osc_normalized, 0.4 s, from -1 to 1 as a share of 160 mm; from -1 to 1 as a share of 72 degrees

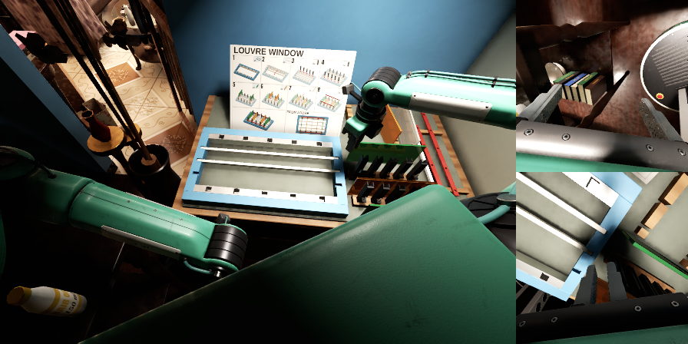R 447 -486 148, 0 0 -100, 24 -97 0, 16. L 298 65 90, 16 46 -87, -66 -61 -44, 110. Base. Head -24 56. Camera 120 -32 713, 52 -22 -83, -40 -92 0

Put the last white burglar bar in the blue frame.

[-0.269, -0.575, 0.129, 0.002, -0.001, -0.210, 0.72, 0.000, 0.000, 0.000, 0.000, 0.000, 0.000, -1.00, 0.000, 0.000, 0.000, 0.000, 0.000]
